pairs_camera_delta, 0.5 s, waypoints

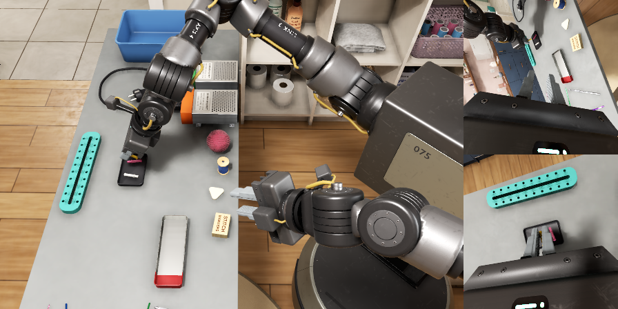R -262 -5 1038, -51 50 70, 6 -79 61, 7. L 18 85 747, -64 -1 77, 34 90 29, 26. Camera 1675, 0 -61 -79

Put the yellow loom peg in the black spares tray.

R: position x=-1 y=+18 z=+21 rotation rx=-0.3 ry=-0.2 rz=+0.1 grip=-7 | L: position x=+0 y=+0 z=+0
